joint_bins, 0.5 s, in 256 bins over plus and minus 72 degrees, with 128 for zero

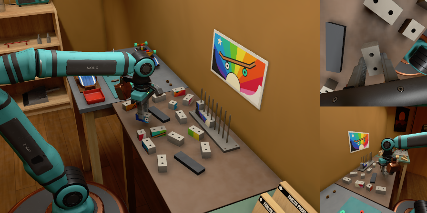R joints 8 -25 126 0 79 -130, 398 -48 55, 0 0 -100, -85 -53 0, 29. Camera -141 -1042 801, 45 72 -53, 85 -53 0

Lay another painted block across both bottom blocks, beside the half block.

136 146 100 128 137 152 1
